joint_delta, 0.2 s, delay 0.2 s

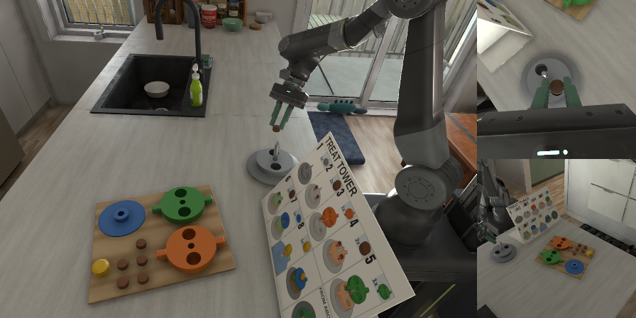R joints 48 33 85 35 75 -118, 406 -282 155, 32 48 -82, 83 -56 0, 23. Torso joints 527. Base. Camera 559 536 697, -3 -76 -65, -100 0 5

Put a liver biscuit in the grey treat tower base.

R499503506502493495496
